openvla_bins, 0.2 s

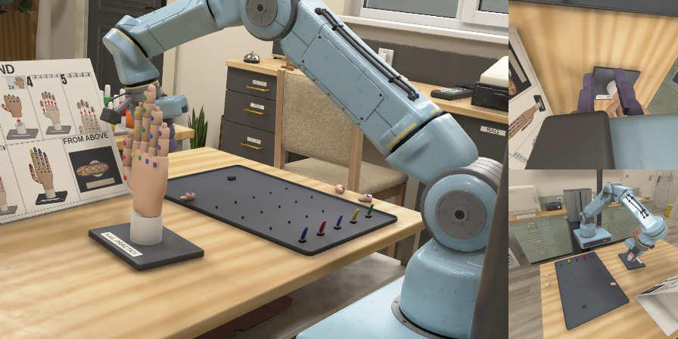R -184 -46 1298, 20 94 28, 89 -6 -44, 28. Base. Camera 466, 10 -96 -27

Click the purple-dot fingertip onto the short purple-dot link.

137 144 160 157 170 129 98 128 128 128
